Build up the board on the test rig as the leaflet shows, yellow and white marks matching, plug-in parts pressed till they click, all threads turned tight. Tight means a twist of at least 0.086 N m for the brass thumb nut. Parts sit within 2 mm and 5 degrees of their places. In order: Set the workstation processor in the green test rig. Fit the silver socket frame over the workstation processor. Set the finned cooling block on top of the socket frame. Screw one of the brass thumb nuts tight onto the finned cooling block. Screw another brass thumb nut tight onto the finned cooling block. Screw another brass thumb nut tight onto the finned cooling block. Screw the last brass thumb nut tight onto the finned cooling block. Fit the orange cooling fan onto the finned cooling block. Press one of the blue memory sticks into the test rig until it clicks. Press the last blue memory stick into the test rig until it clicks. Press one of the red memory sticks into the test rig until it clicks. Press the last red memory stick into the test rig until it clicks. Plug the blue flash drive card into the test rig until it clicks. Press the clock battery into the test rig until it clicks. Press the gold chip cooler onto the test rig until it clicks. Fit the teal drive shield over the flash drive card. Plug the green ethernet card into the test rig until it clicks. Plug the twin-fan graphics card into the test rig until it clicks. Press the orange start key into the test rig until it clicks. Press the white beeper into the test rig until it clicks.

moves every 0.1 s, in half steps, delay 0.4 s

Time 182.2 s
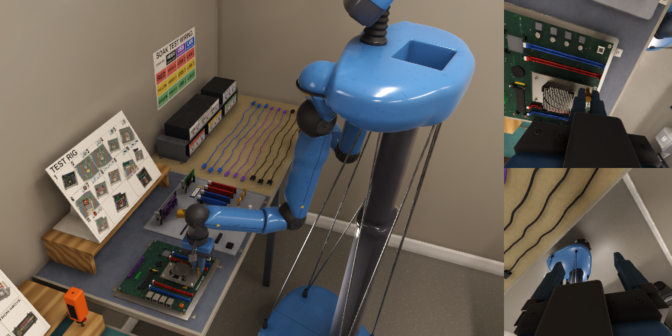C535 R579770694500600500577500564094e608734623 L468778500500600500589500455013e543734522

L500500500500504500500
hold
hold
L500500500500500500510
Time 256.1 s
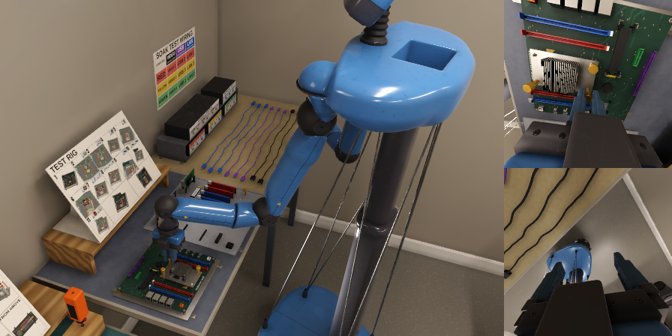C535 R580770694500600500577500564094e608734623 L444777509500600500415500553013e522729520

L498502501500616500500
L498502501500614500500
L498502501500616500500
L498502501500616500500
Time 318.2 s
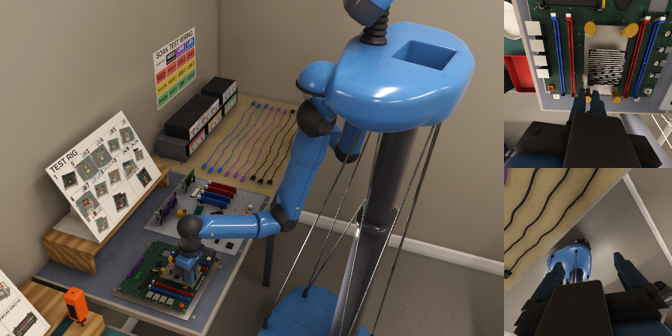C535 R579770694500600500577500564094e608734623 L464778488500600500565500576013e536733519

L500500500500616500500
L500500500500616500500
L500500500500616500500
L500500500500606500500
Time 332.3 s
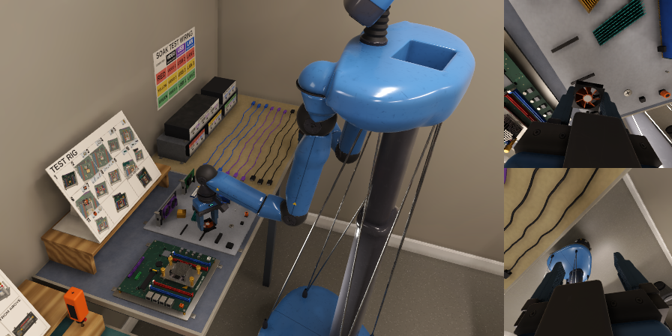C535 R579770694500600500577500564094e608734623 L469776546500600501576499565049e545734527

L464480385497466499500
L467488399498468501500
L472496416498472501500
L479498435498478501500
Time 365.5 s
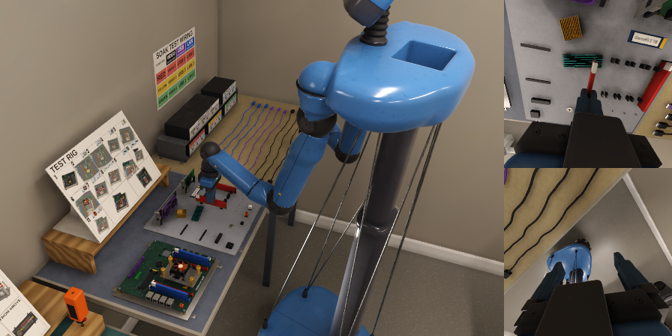C535 R579770694500600500577500564094e608734623 L471774581500600501532499595005e535732538

L475490375
L477490374
L476490378
L477492385
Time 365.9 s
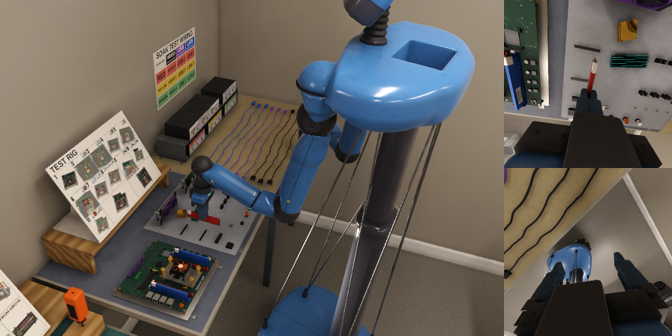C535 R579770694500600500577500564094e608734623 L466771553500600501532499595005e539734530

L480506403
L484520427
L491530454
L496532478
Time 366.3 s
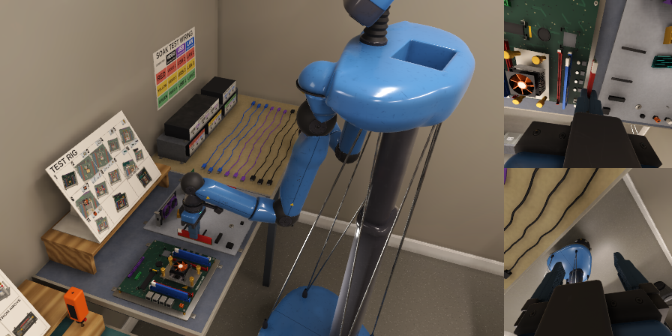C535 R579770694500600500577500564094e608734623 L461769523500600501532499595005e537733525

L497520493
L499506498
hold
hold
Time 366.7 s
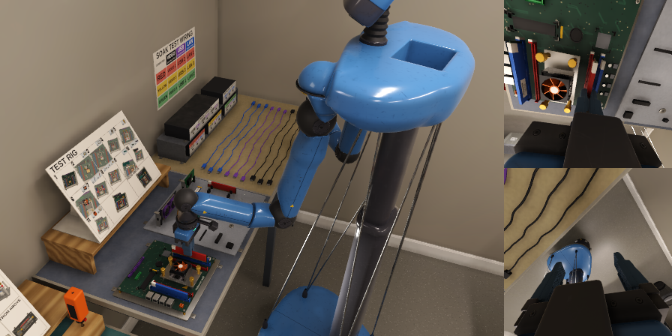C535 R579770694500600500577500564094e608734623 L459775512501600500532499595005e536733523

hold
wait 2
L500510500
L500520500
L500520500
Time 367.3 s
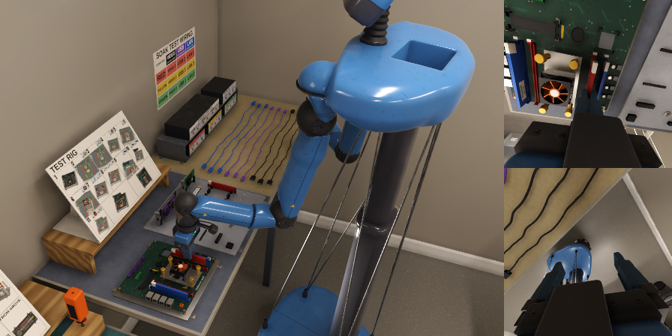C535 R579770694500600500577500564094e608734623 L458776512500600500532500595005e536733523

L500514500
L500512500
L500512500
hold
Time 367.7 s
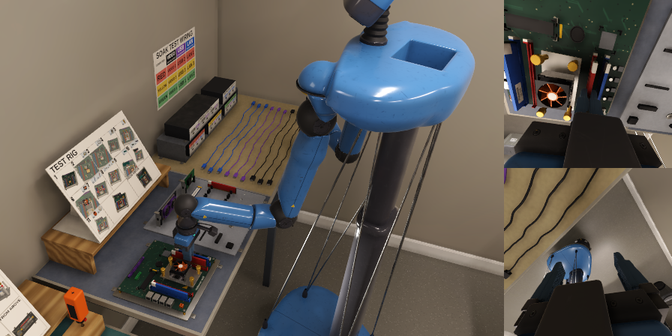C535 R579770694500600500577500564094e608734623 L458779512500600500532500595005e536733523

hold
hold
L500510500
L500518500
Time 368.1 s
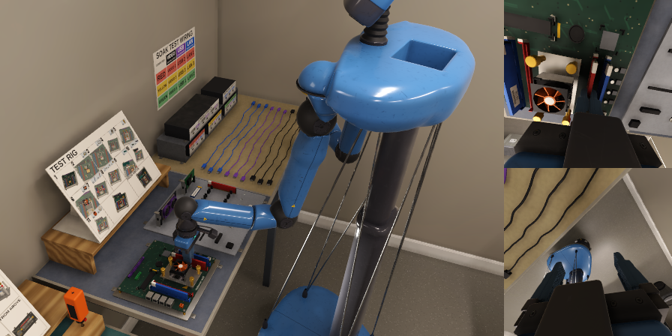C535 R580770694500600500577500564094e608734623 L458781512500600500532500595005e536733523

L500524500
L500532500
L500538500
L500540500
hold
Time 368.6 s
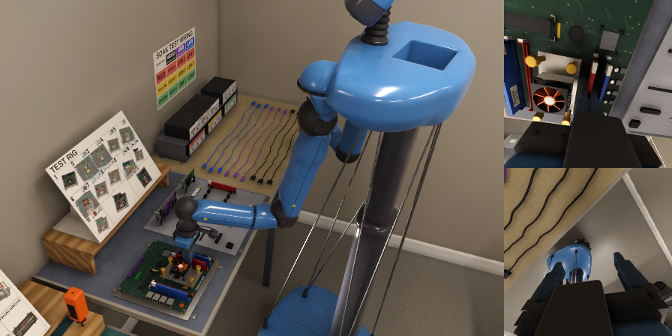C535 R580770695499600500577501564094e608734623 L458781512500600500532500595005e536733523

hold
L500532500
L500524500
L500516500
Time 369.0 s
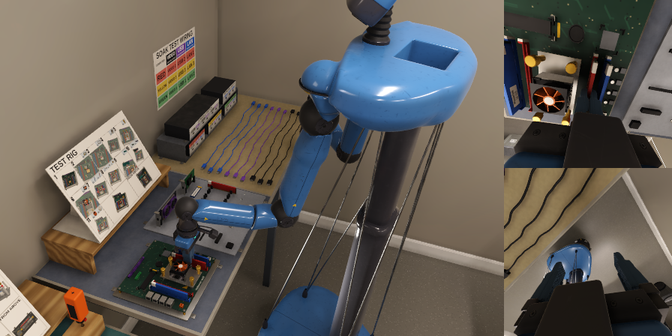C535 R581770695499600500577501564094e608734623 L458781512500600500532501595005e536733523

L500510500
L500506500
L500504500
L500502500
hold
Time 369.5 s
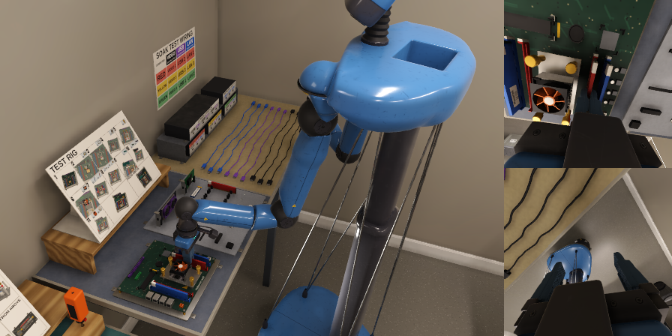C535 R580770694499600500577501564094e608734623 L458781512500600500532500595005e536733523

hold
L500500500
hold
L500498500
L500496500
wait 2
L500496500500500500510
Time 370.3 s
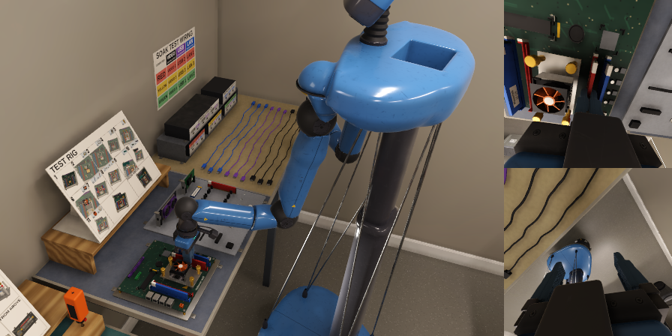C535 R579770694500600500577500564094e608734623 L458781512500600500532500595005e537733523

L500496500500500500508
hold
hold
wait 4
L501480504
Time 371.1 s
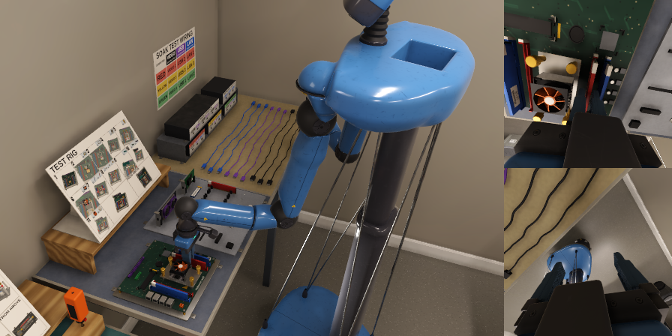C535 R579770694500600500577500564094e608734623 L458780512500600500532500595013e537733523

L502460512
L508464544
L516480580500500500503
L523492603499500498503
L522498612
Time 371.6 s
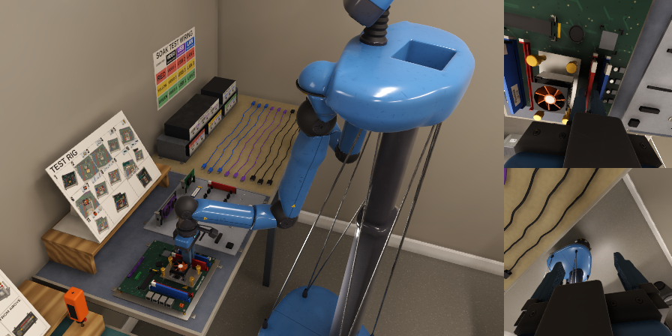C535 R579770694500600500577500564094e608734623 L458777512500600500532500595013e536733523

L523502614
L523502614
L523502614
L523502614502500499503
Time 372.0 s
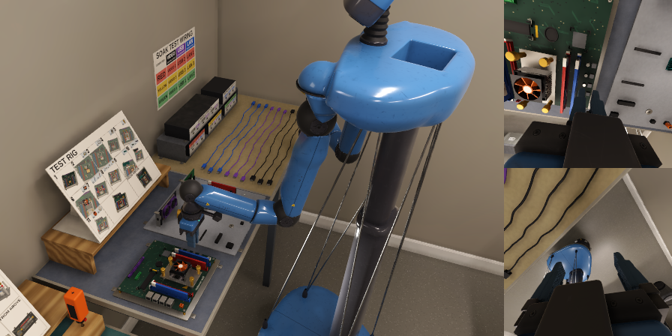C535 R579770694500600500577500564094e608734623 L461773528500600499532501595016e539734525

L523502614
L521502616
L521502616
L521502614
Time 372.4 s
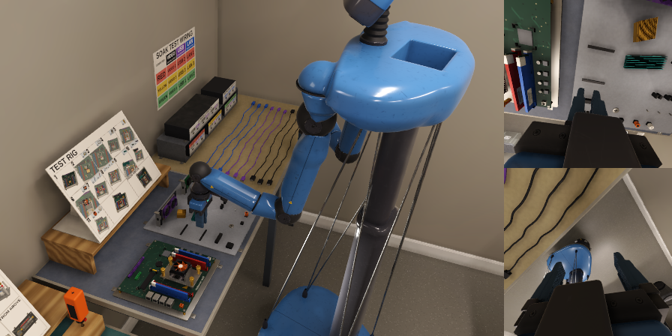C535 R579770694500600500577500564094e608734623 L467774556500600499532501595019e539734530

L520502612
L522504612
L520504608
L519504604
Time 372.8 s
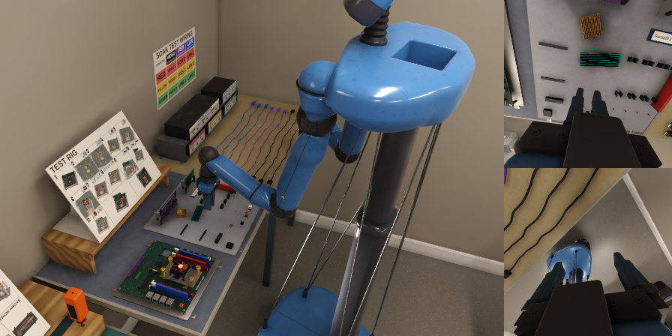C535 R579770694500600500577500564094e608734623 L471774578500600499532501595019e536733536

L518504592
L514504576
L510502558
L508500542
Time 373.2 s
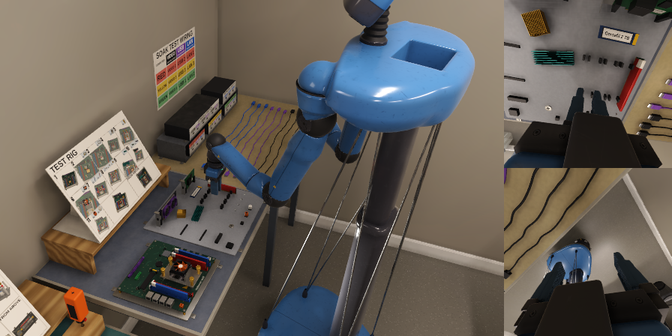C535 R579770694500600500577500564094e608734623 L477775606500600499532501595019e530728550

L503500520
hold
L502500499
L502500499
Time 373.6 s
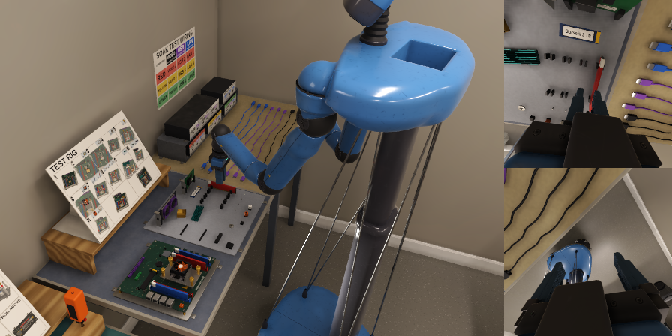C535 R579770694500600500577500564094e608734623 L480776621500600499532501595019e527724559

hold
hold
L500516500
L502530499
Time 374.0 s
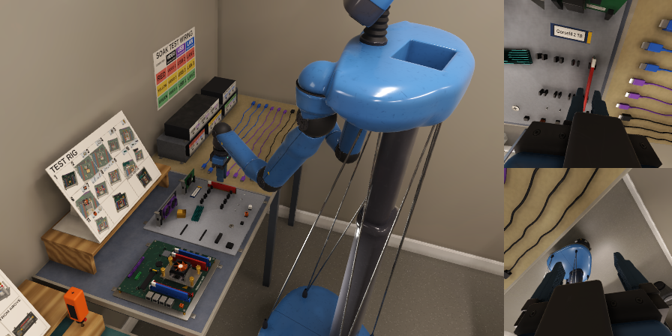C535 R579770694500600500577500564094e608734623 L480776623500600500532500595019e527724559

L502532499
L502528499
L500526500
L500522500
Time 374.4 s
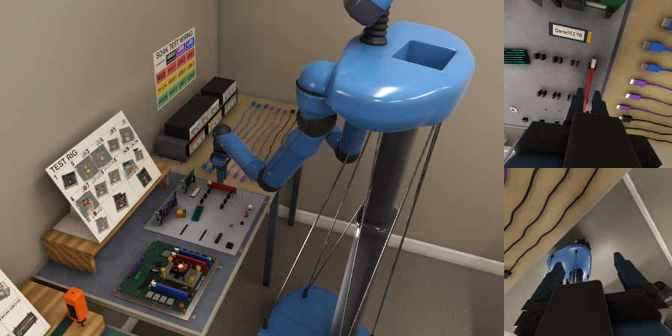C535 R579770694500600500577500564094e608734623 L480778623501600500532500595019e527724559

L500512500
hold
hold
hold
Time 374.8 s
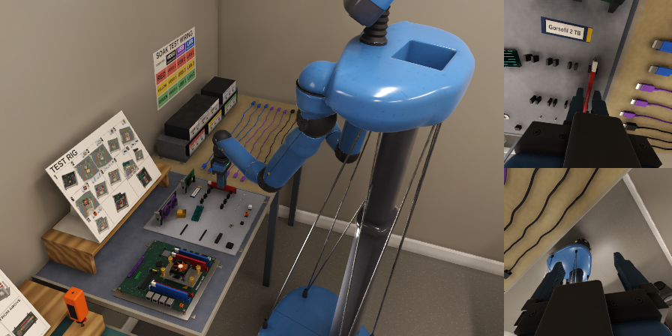C535 R579770694500600500577500564094e608734623 L480785623501600500532500595019e527725559

L500500500500500500481
hold
hold
hold
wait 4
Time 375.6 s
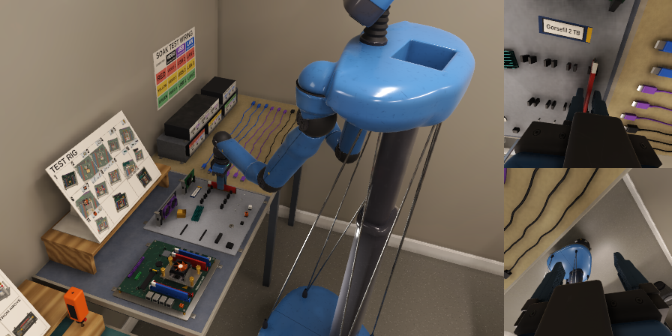C535 R579770694500600500577500564094e608734623 L480786623500600500532500595019e527724559

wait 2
L501474497
L499452492
L490454457
L481464417
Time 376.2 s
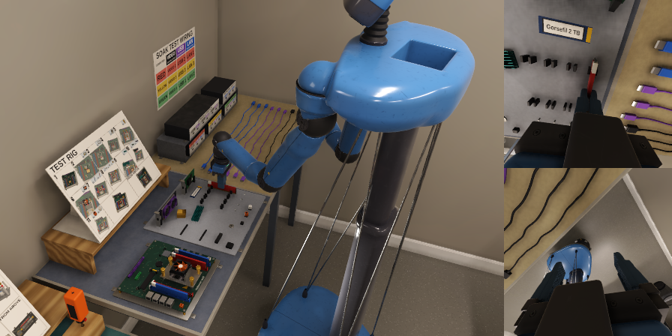C535 R579770694500600500577500564094e608734623 L480786623500600500532500595005e527724559

L477474391
L473482380
L471486376
L472486378
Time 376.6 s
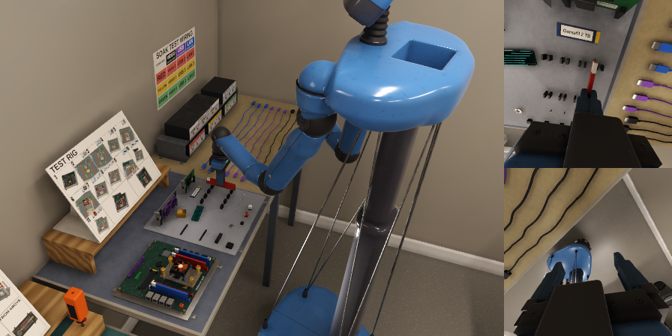C535 R579770695500600500577501564094e608734623 L479777617500600500532500595005e528726556

L473486380
L472486378
L472486378
L471486376
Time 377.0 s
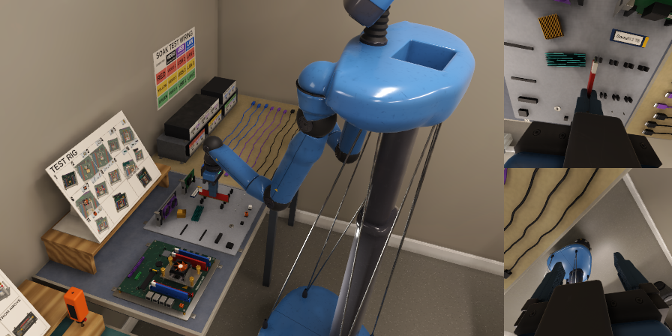C535 R579770694500600500577500564094e608734623 L472773587501600501532499595005e533732539

L471486376499500503500
L471486376
L471488376500500504500
L469488377498500505500
